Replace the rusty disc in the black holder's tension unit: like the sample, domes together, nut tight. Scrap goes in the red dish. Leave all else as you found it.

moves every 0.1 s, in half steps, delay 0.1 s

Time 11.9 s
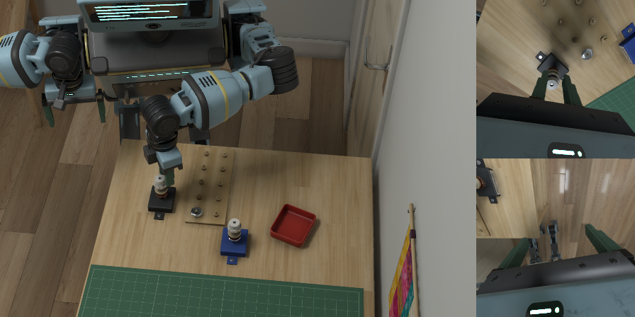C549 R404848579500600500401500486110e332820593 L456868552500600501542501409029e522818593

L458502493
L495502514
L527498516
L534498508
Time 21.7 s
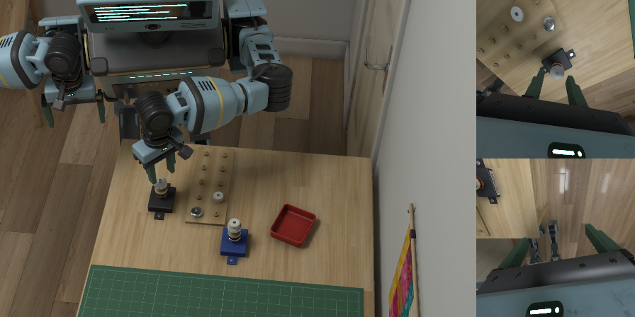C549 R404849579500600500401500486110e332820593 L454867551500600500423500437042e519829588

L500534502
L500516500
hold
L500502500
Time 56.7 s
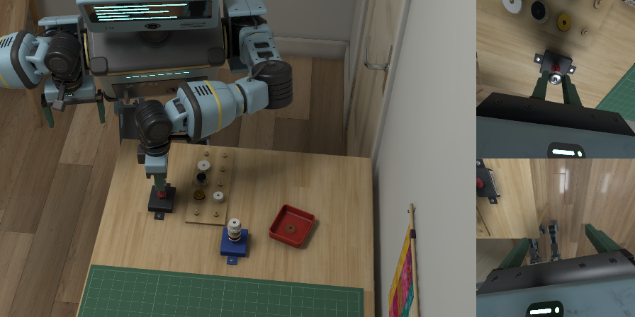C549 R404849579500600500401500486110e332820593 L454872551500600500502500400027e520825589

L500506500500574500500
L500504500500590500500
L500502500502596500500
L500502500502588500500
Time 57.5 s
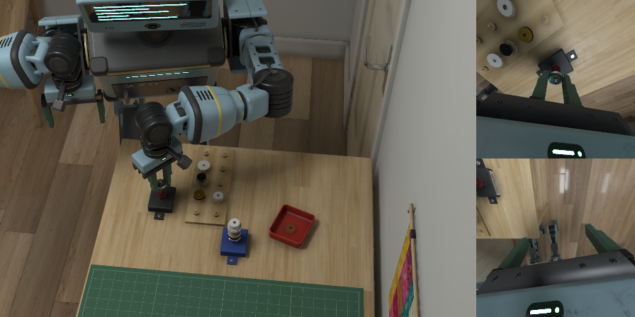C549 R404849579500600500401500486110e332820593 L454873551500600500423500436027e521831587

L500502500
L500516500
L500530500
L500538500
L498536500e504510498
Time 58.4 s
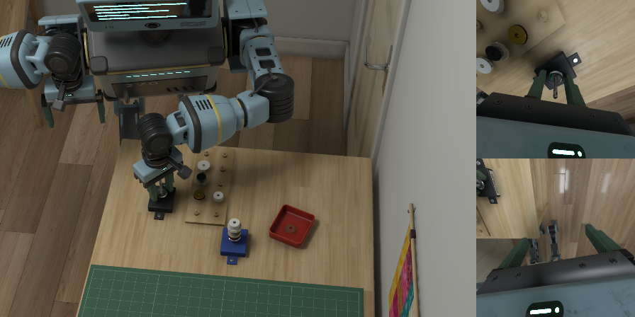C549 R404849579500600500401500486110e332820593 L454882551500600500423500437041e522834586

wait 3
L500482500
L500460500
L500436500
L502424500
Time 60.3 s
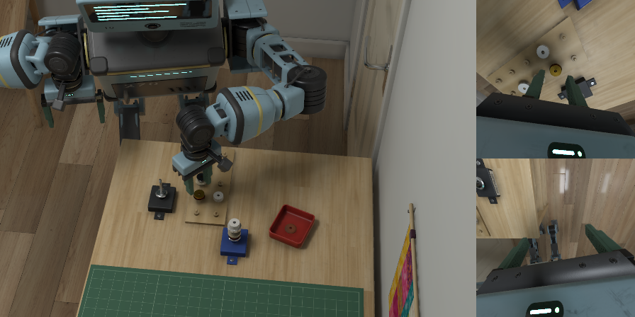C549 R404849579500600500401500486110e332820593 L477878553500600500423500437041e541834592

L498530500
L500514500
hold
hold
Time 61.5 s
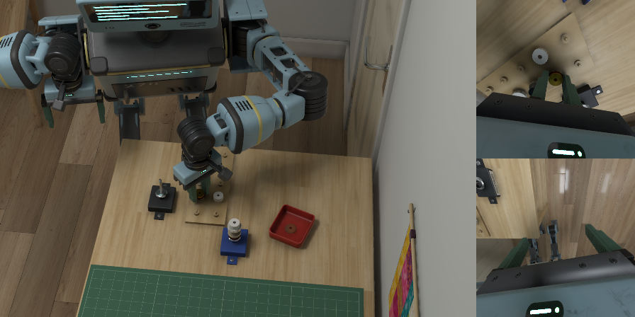C549 R404849579500600500401500486110e332820593 L477884553500600500423500436027e542838592

L496420500
L482418499
L462430498e458456497
L440454496
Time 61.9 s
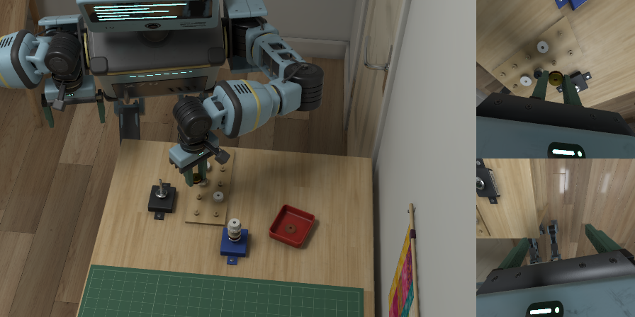C549 R404849579500600500401500486110e332820593 L474868552500600500423500437027e539830592

L420478495
L416494495
L430502494
L456506497
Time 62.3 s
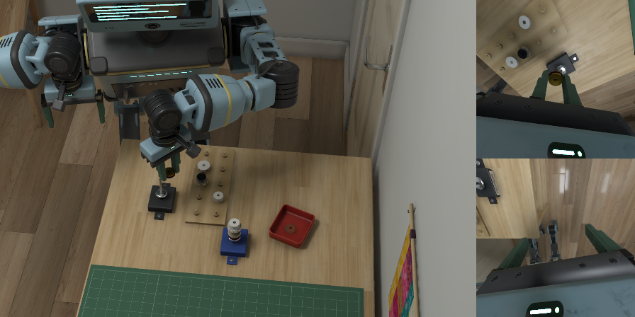C549 R404849579500600500401500486110e332820593 L458863552501600500423501437027e524826589

L482514499
L498516500
L502510500
L502504500
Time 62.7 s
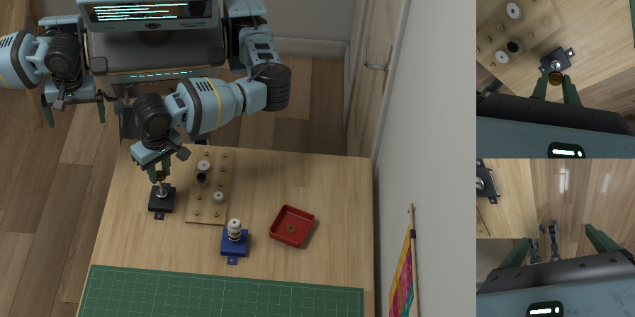C549 R404849579500600500401500486110e332820593 L454866551500600500423500437027e519827588

L500502500
hold
hold
L500504500500472500500
L500510500500440500500
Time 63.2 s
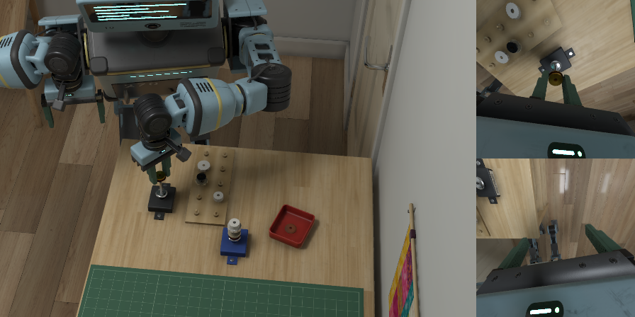C549 R404849579500600500401500486110e332820593 L454866551500600500423500437027e519827588

L500514500500416500500e504490504
L500514500500404500500
L500514500498404500500
L500516500498424500500
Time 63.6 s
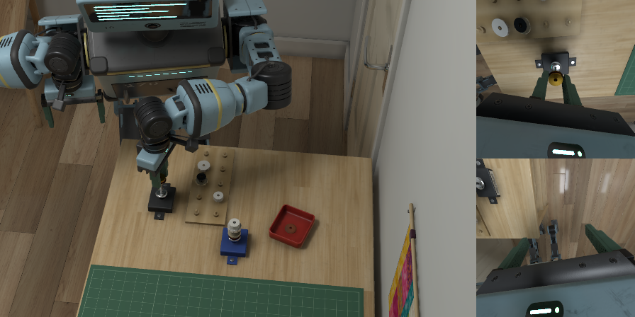C549 R404849579500600500401500486110e332820593 L454869551500600500470500404027e520825589

L500514500500478500500
L500510500500536500500
L500506500500574500500
L500504500500592500500
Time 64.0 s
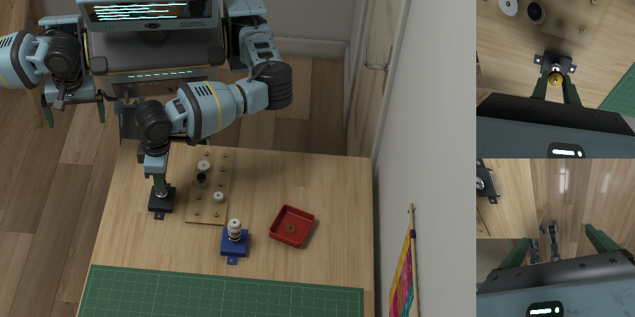C549 R404849579500600500401500486110e332820593 L454872551500600500481499402027e521827588

L500502500502594500500e500508498
L500500500502588500500
L500500500500556500500
L500500500500520500500
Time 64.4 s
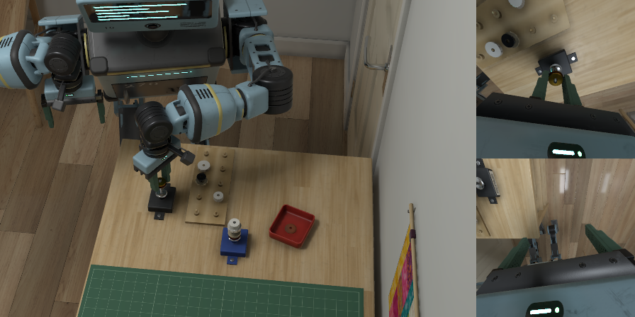C549 R404849579500600500401500486110e332820593 L454872551500600500428500430027e521829588

hold
L500500500
L500502500
L500514500
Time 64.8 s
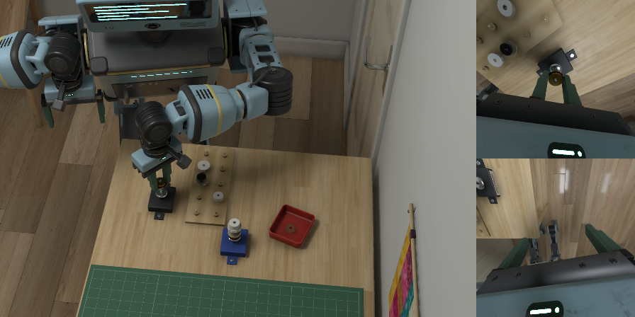C549 R404849579500600500401500486110e332820593 L454872551500600500422500437027e521829588

L500526500
L500534500
L500534500
L500522500
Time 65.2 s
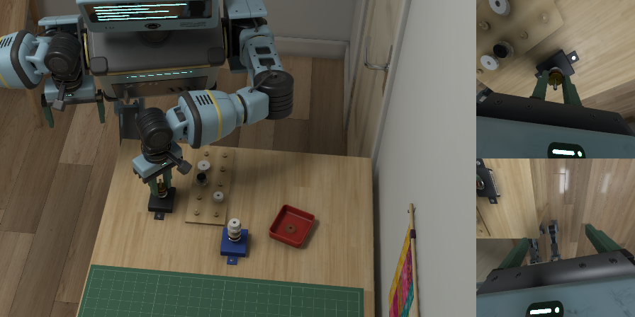C549 R404849579500600500401500486110e332820593 L454878551500600500423500437027e521832587

L500510500500500500514
hold
hold
hold
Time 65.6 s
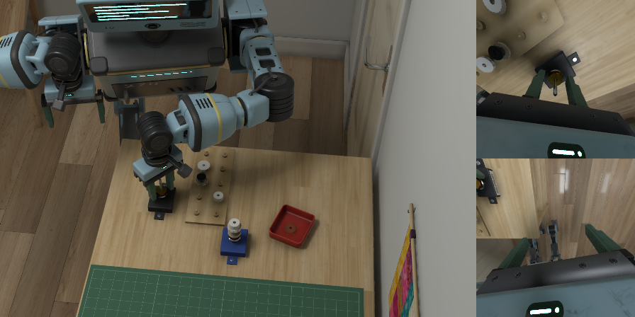C549 R404849579500600500401500486110e332820593 L454880551500600500423500437041e522833587

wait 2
L500480500
L500458500
L500434502
L504424502
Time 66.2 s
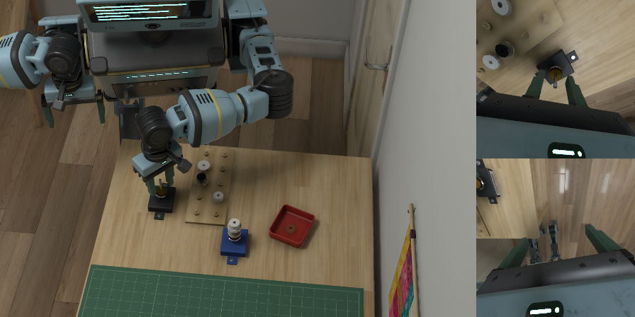C549 R404849579500600500401500486110e332820593 L454874551500600500423500437041e521831587

L517434509
L537458518
L560478532
L577496543
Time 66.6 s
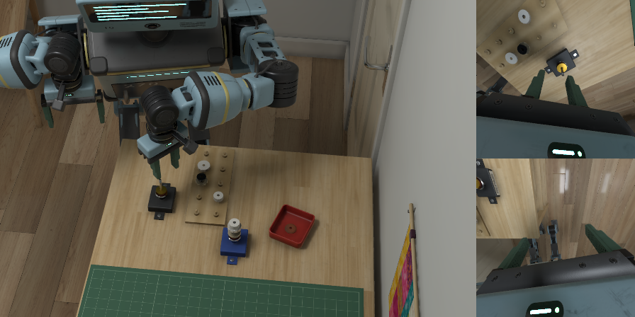C549 R404849579500600500401500486110e332820593 L459862554500600500423500437041e523825590

L579510545e588504530
L570522538500500500500e576508529
L548542527
L529562516
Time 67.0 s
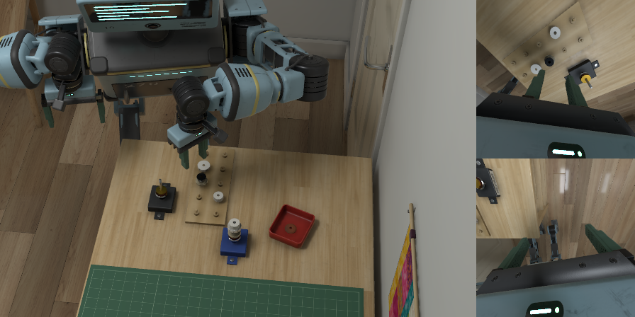C549 R404849579500600500401500486110e332820593 L475865563500600499423499437041e542826595

L512572507
L504572502
L500564500
L498550500
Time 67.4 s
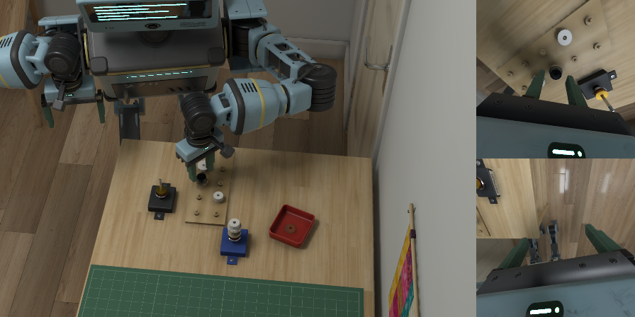C549 R404849579500600500401500486110e332820593 L478880565500600500423500437041e547834596

L500532500
L500514500
L500504500
hold
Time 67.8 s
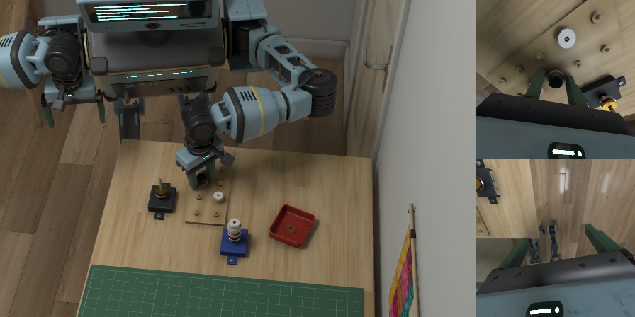C549 R404849579500600500401500486110e332820593 L478886565500600500423500437041e548838595

hold
hold
L500498500500500500460
L500498500500500500460
L500500500500500500467
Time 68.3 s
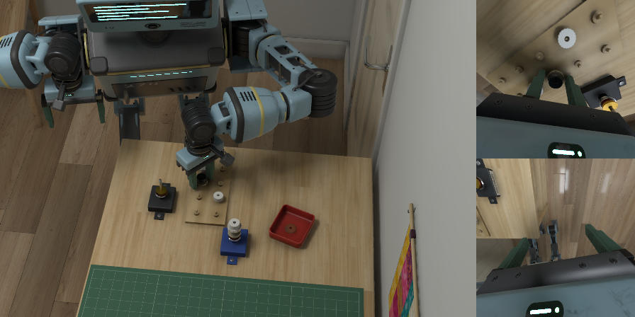C549 R404849579500600500401500486110e332820593 L478886565500600500423500437033e548838595

hold
L500492500e498488502
L500474500
L500450498
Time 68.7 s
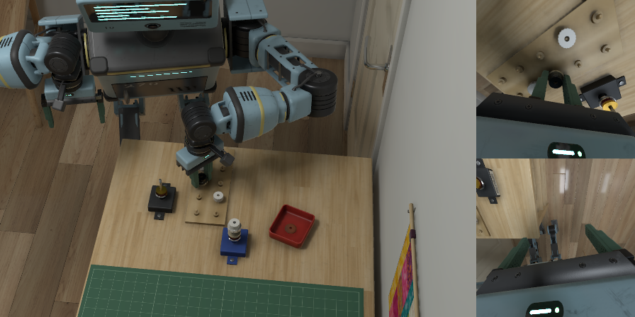C549 R404849579500600500401500486110e332820593 L478886565500600500423500437028e548837595

L498430498
L490424495
L479428489
L461446478
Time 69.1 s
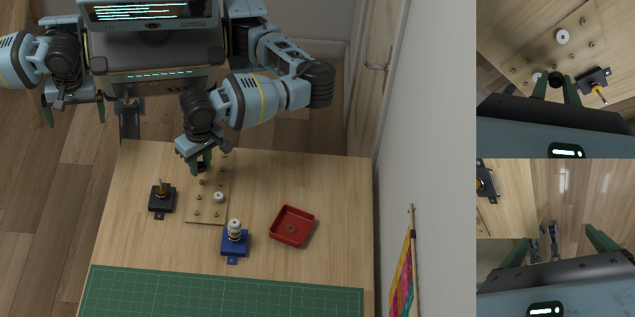C549 R404849579500600500401500486110e332820593 L477872564500600500423500437028e546831596

L442468468
L430486462e421484475
L426498459e417488477
L434504464
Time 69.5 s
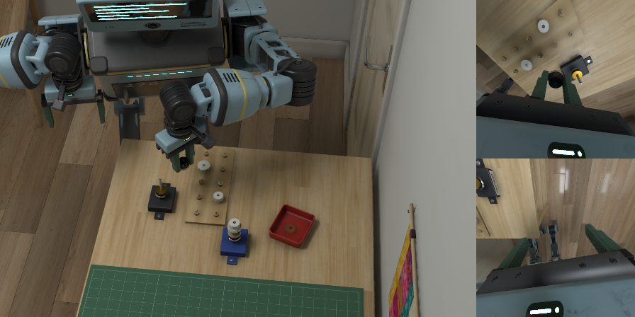C549 R404849579500600500401500486110e332820593 L465864558500600500423500437028e532826591

L450504471
L471506482
L488512493
L498514498
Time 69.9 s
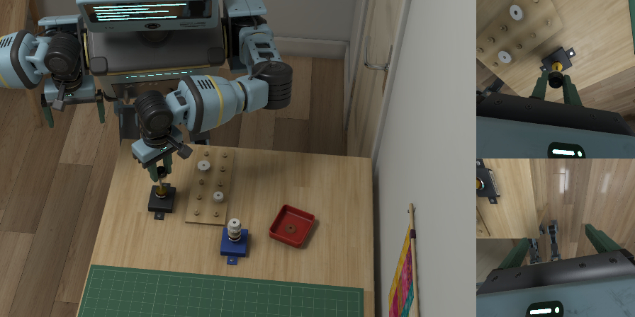C549 R404849579500600500401500486110e332820593 L454865552500600500423500437028e520826589

L500510500
L500506500
hold
hold
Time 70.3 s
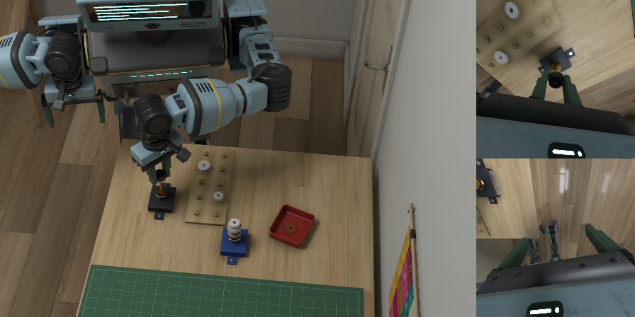C549 R404849579500600500401500486110e332820593 L454867551500600500423500437028e520827588

hold
hold
L500504500500472500500
L500510500500440500500
L500512500500416500500
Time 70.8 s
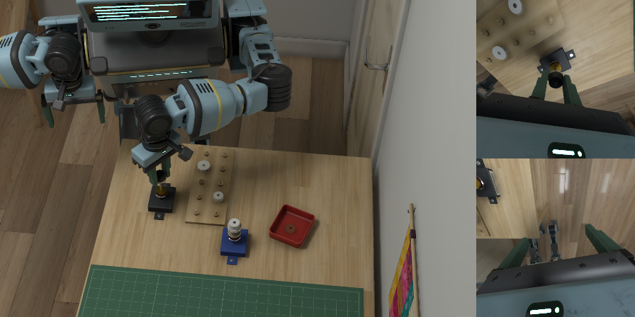C549 R404849579500600500401500486110e332820593 L454868551500600500433500426028e520827588

L500514500500402500500e502488504
L500516500500404500500
L500516500500422500500
L500514500500478500500
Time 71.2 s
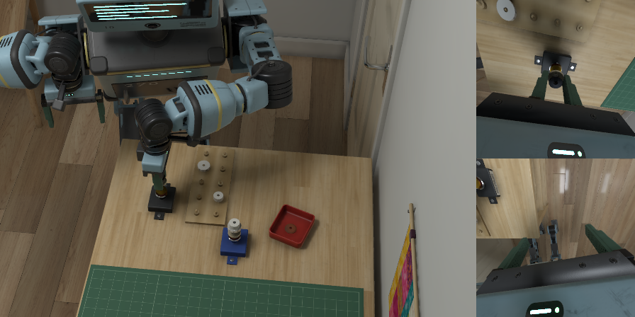C549 R404849579500600500401500486110e332820593 L454871551500600500494500400028e520825589

L500516500500538500500
L500510500500574500500
L500502500500590500500
L500500500500596500500
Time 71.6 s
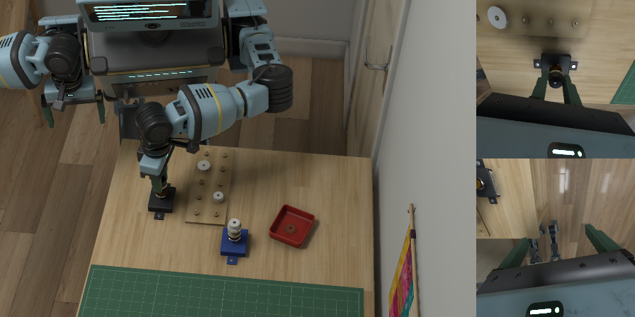C549 R404849579500600500401500486110e332820593 L454873551500600500464500407028e521827588

L500502500500590500500e502510498
L500502500500556500500
L500500500500520500500
hold
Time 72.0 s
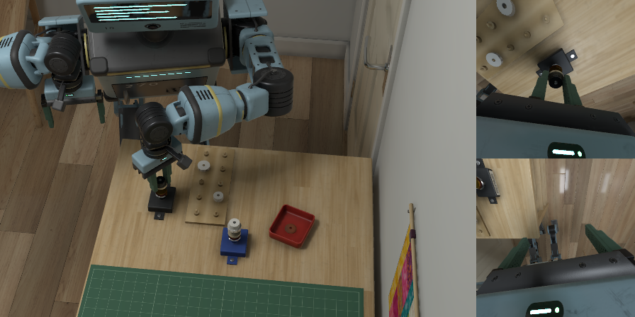C549 R404849579500600500401500486110e332820593 L454873551500600500423500437028e521830587

hold
L500508500
L500516500
L502520500
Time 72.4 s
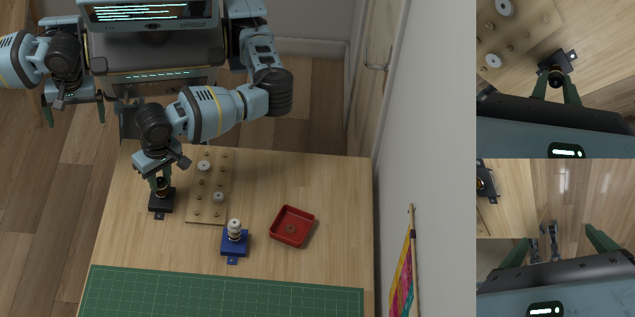C549 R404849579500600500401500486110e332820593 L454874551500600500423500437028e521830587

L500520500
L500516500
L500510500500500500513
hold
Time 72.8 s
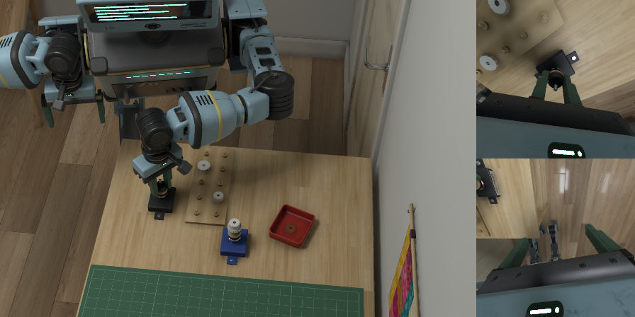C549 R404849579500600500401500486110e332820593 L454878551500600500423500437029e522832587

hold
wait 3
L500482500
L500462500
L500442500
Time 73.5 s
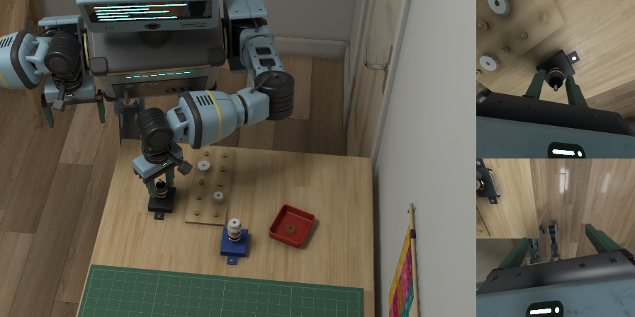C549 R404849579500600500401500486110e332820593 L454877551500600500423500437041e522832587

L504434502
L513442515
L528460528
L545480545
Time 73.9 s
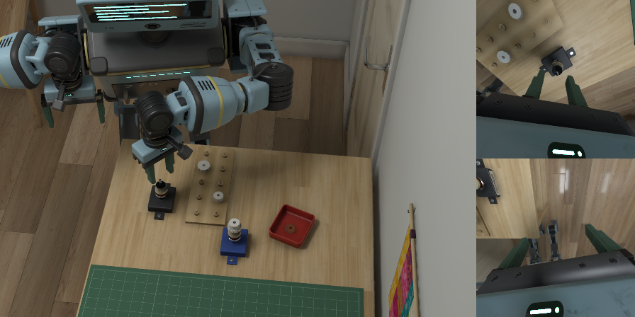C549 R404849579500600500401500486110e332820593 L455864553500600500423499437041e521826589

L558494558e575490525
L566500566
L568502568
L558516560
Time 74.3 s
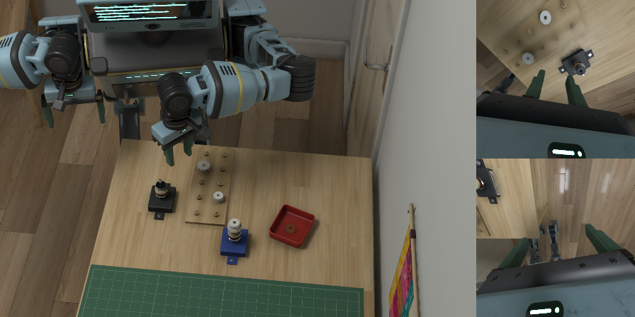C549 R404849579500600500401500486110e332820593 L467862565500600499423499437041e536824594

L549532549502500498500
L534550534
L521562521
L509566509e518528501
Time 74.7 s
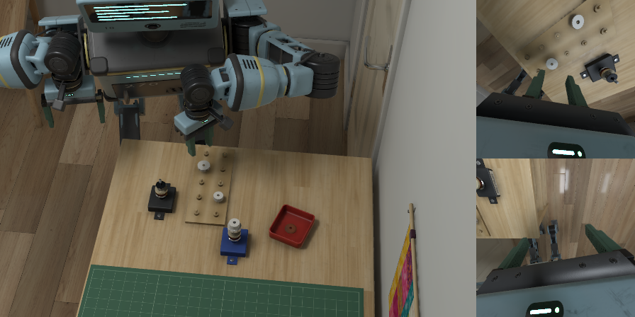C549 R404849579500600500401500486110e332820593 L478868575500600500423500437041e549828599

L502566502e508526497
L500560500e502524494
L500548500e506524496
L500530500
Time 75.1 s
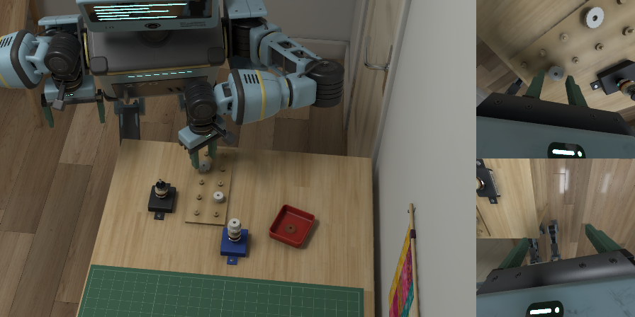C549 R404849579500600500401500487110e332819593 L479882577500600500423501437041e552834598

L500514500
hold
hold
hold
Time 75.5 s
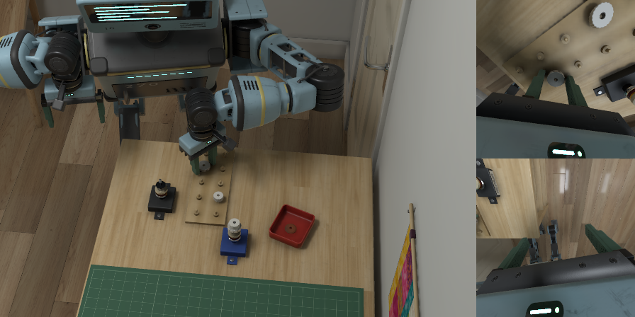C549 R404849579500600500401500486110e332820593 L479886577500600500423500437041e552836598

L500500500500500500460
L500500500500500500460
L500500500500500500464
hold
L500490500
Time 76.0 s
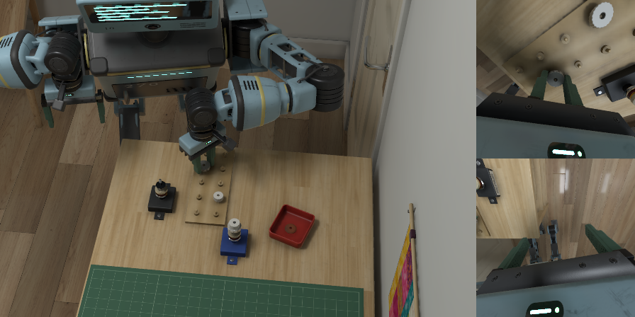C549 R404849579500600500401500486110e332820593 L479886577500600500423500437030e552836598

L500474500
L498452500
L498434500
L494424494
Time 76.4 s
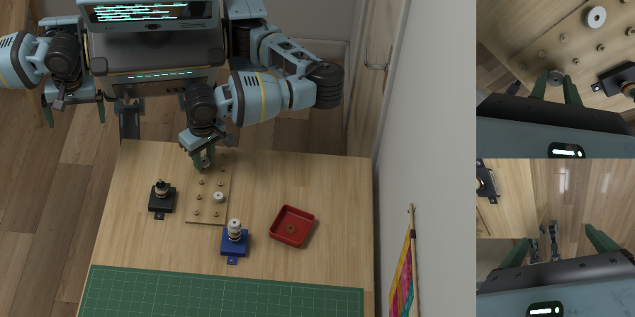C549 R404849579500600500401500486110e332820593 L479881577500600500423500437030e552834598

L485428485e474460498
L472442470e461464489
L457464455
L445484444
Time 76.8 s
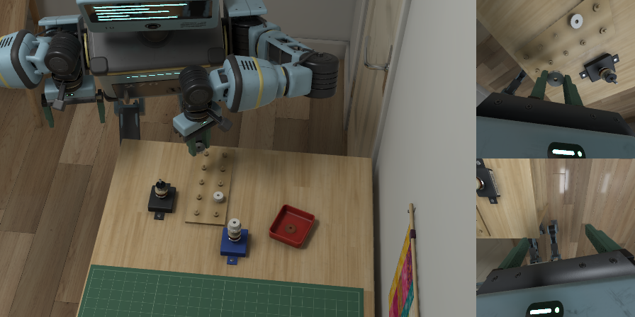C549 R404849579500600500401500487110e332819593 L474864572500600500423501437030e543825596

L442498440
L440504438
L442504438
L449504447
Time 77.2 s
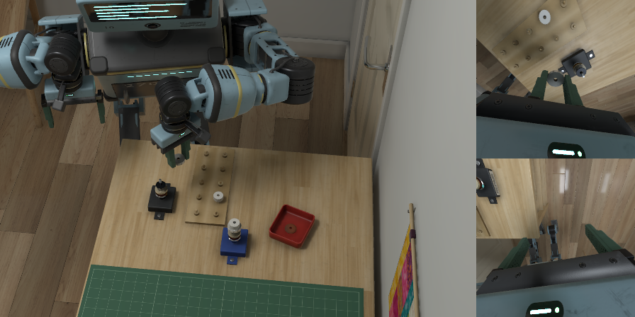C549 R404849579500600500401500486110e332820593 L461864559500600501423501437030e527825590

L460504459
L476508474
L491512489
L500514498
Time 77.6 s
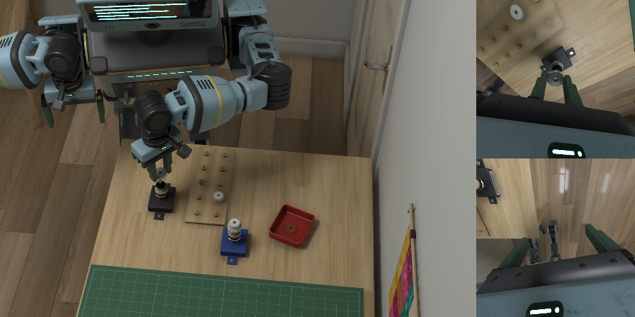C549 R404849579500600500401500486110e332820593 L454864551500600500423501437030e519826588

L502510500
L500506500
hold
hold
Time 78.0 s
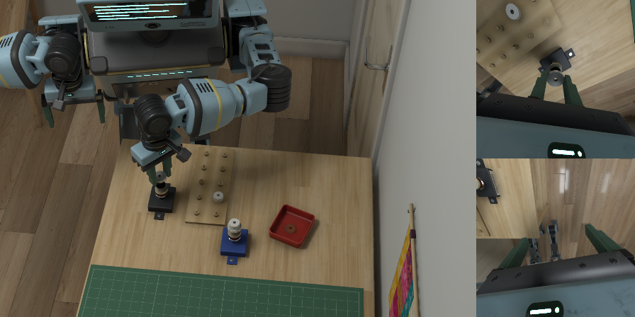C549 R404849579500600500401500486110e332820593 L454867551500600500423500437030e519827588

hold
L500504500500472500500
L500510500500440500500e504492504
L500514500500416500500e506488506
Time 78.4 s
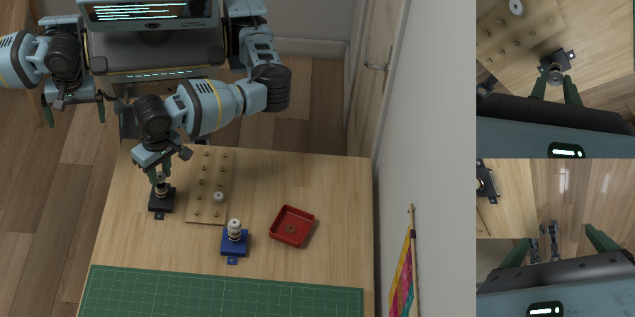C549 R404849579500600500401500486110e332820593 L454867551500600500433500426030e519827588

L500514502500402500500
L500516502498406500500
L500516500498422500500
L500512500500476500500
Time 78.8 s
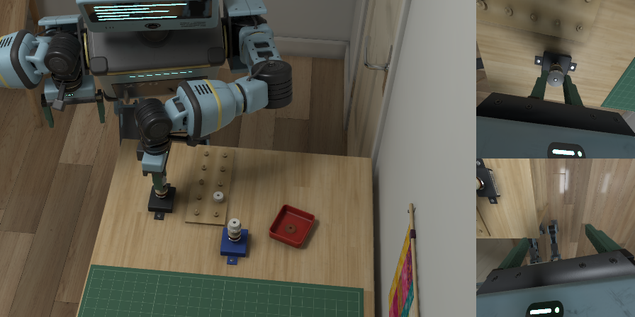C549 R404849579500600500401500486110e332820593 L454871551500600500494500400030e520825589

L500510500500536500500
L500508500500574500500
L500504500502590500500
L500502500502596500500e502510498
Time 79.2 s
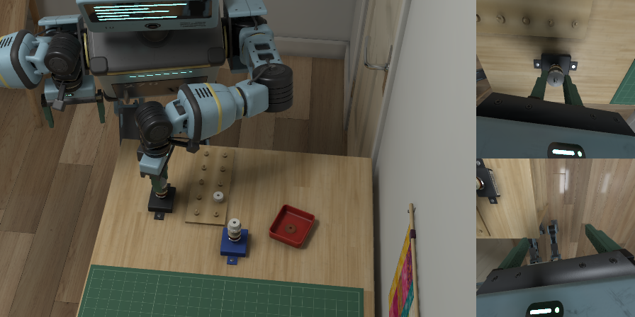C549 R404849579500600500401500486110e332820593 L454873551500600500464500407030e521827588

L500502498500590500500
L500500500500556500500
L500500500
L500500500500502500500
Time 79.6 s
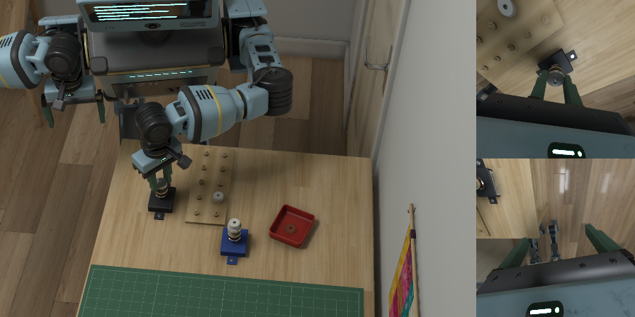C549 R404849579500600500401500486110e332820593 L454873551500600500423500437030e521830587

hold
L500500500500500500511
hold
hold
hold
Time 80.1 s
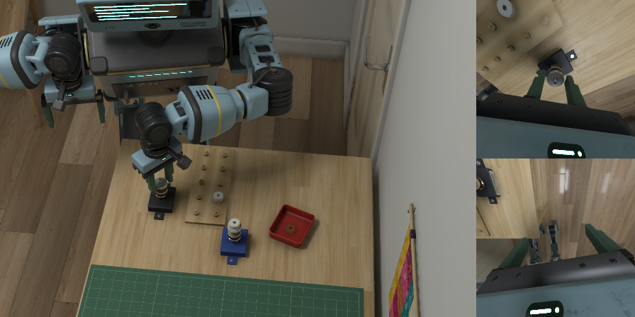C549 R404849579500600500401500486110e332820593 L454873551500600500423500437041e521830587

L500496500
L500480500
L502460500
L508452501
